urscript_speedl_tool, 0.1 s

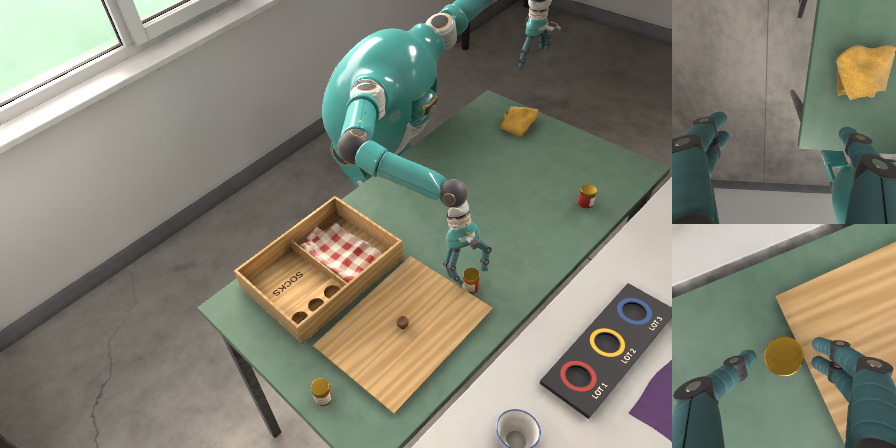R 194 1300 1010, 16 91 -37, -92 0 -39, 61, tips 0 -40 145, 12 39 147, -12 39 146. L 534 1199 1854, 0 100 -1, -72 -1 -70, 124, tips 0 71 146, 12 -70 147, -12 -70 147. Base. Camera 1368, -10 72 68, 99 13 0

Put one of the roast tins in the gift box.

speedl(in_tool([-0.017, 0.002, 0.036, 0.00, 0.00, 0.00]), a=5) # right
rq_move(130) # right
set_thumb([0.000, 0.000, 0.000]) # right
set_index([0.000, 0.000, 0.000]) # right
set_middle([0.000, 0.000, 0.000]) # right
speedl(in_tool([0.000, 0.000, 0.000, 0.00, 0.00, 0.00]), a=5) # left
rq_move(4) # left
set_thumb([0.000, 0.000, 0.000]) # left
set_index([0.000, 0.000, 0.000]) # left
set_middle([0.000, 0.000, 0.000]) # left
set_base([0.000, 0.000, 0.00])
